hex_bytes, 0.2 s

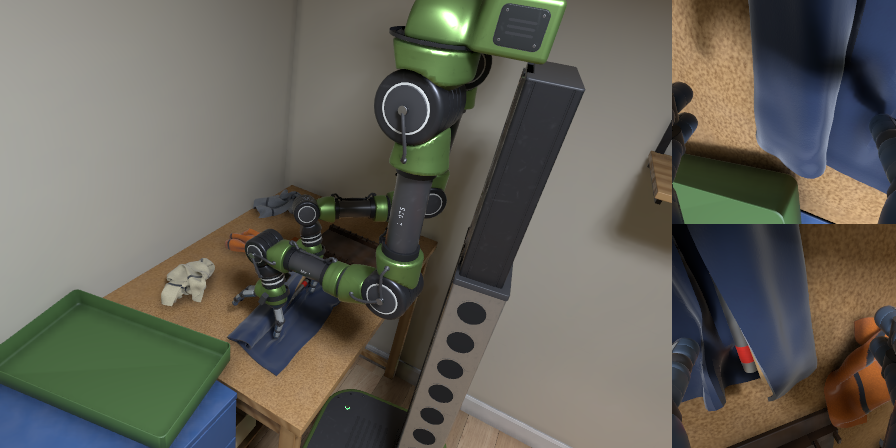R -16 871 1095, -31 93 18, -81 -36 46, 124, tips 0 -71 145, 12 70 147, -12 70 147. L -103 876 901, -31 94 17, 81 35 -47, 124, tips 0 71 145, 12 -70 146, -12 -70 146. Base. Camera 939, 7 52 85, 99 -13 0

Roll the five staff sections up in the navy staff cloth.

7FB77D7BF7EE7F57FC0458008008008008008008008008007E58557BA80080080004A800800800800800800800800800800800800
